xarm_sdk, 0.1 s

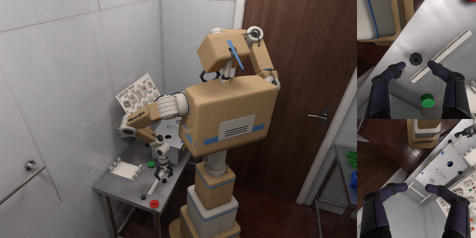R 349 -117 578, 0 0 -100, 9 100 0, 33, tips 0 -25 130, 0 24 130. L 177 267 49, 0 0 -100, 0 100 0, 46, tips 0 31 146, 0 -31 147. Base. Camera -800 577 1173, 77 -32 -55, -39 -92 0
right.set_servo_cartesian([348.6, -117.0, 577.7, -179.9, 0.0, 175.0])
right.set_gripper_position(220)
right.move_thumb(0.0, -24.7, 130.4)
right.move_index(0.0, 24.5, 130.5)
left.set_servo_cartesian([177.3, 267.4, 48.9, -180.0, 0.0, 179.8])
left.set_gripper_position(310)
left.move_thumb(0.0, 31.5, 146.4)
left.move_index(0.0, -31.1, 146.9)
base.move(0.0, 0.0, 0.0)

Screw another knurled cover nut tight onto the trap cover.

right.set_servo_cartesian([348.5, -116.9, 577.7, -180.0, 0.0, 175.0])
right.set_gripper_position(219)
right.move_index(0.0, 24.3, 130.4)
left.set_servo_cartesian([176.6, 266.5, 29.6, -179.9, 0.1, 180.0])
left.set_gripper_position(312)
left.move_thumb(0.0, 31.6, 146.4)
left.move_index(0.0, -31.4, 146.9)
base.move(-0.1, 0.1, 0.0)
